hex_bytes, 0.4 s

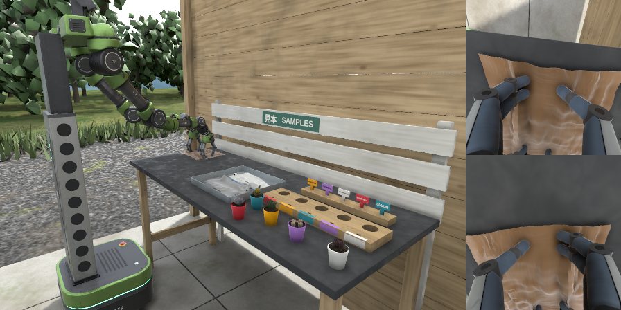R -170 502 1954, 0 100 0, -80 0 -60, 43, tips 0 -31 146, 12 29 147, -12 28 147. L -279 501 2099, -1 100 -1, 79 1 61, 43, tips 0 30 146, 12 -30 147, -12 -30 147. Base. Camera 1320, 0 25 97, 100 1 0

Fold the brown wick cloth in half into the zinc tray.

800800800800800800CCD8007D381280083680A80083A805800800800800800800E4380070D7BC8008D37CB8008D27CA800800800
